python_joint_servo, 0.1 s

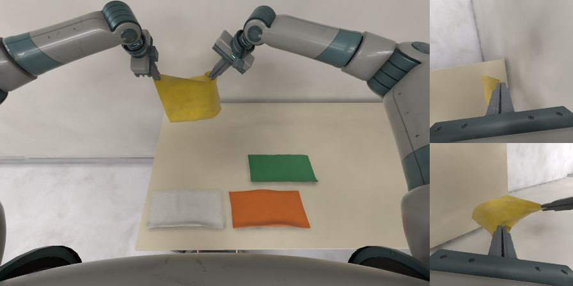R joints 86 27 -84 92 79 -58 85, 736 9 1147, 35 48 -80, 22 79 57, 2. L joints 86 41 -82 102 63 -82 -30, 735 226 1143, 47 0 -88, 88 0 47, 2. Torso joints 848. Base. Head 0 55. Camera 129 1 1562, 57 0 -82, 0 -100 0
right.servo_j([1.498, 0.474, -1.473, 1.605, 1.376, -1.005, 1.491])
right.gripper.move(0.002)
left.servo_j([1.497, 0.723, -1.431, 1.777, 1.107, -1.425, -0.517])
left.gripper.move(0.002)
torso.move(0.848)
base.move(0.000, 0.000, 0.000)
head.move(0.001, 0.959)

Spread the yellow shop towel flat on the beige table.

right.servo_j([1.463, 0.468, -1.479, 1.565, 1.372, -0.978, 1.443])
right.gripper.move(0.000)
left.servo_j([1.469, 0.704, -1.441, 1.721, 1.107, -1.399, -0.546])
left.gripper.move(0.000)
